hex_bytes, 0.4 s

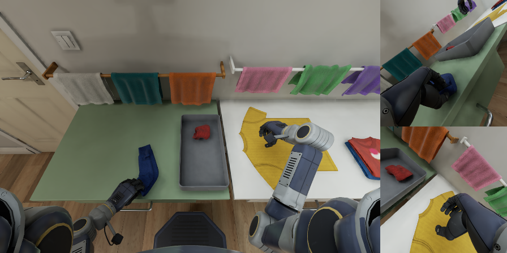R 324 586 340, 0 100 0, -9 0 100, 37, tips 15 21 124, 21 73 125, 4 73 125, -13 73 122, -28 76 109. L -227 736 162, 23 90 37, -48 44 -76, 10, tips 16 -38 122, 21 -62 125, 4 -65 124, -13 -61 122, -28 -63 109. Base. Head 0 55. Camera 1559, 0 82 57, 100 0 0

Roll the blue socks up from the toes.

8008008008008008009D08008008008008008008008008008008008008008008007F980B800800800800D7080082680B8017E38118007FF80C8008107F4800800800800800800800800
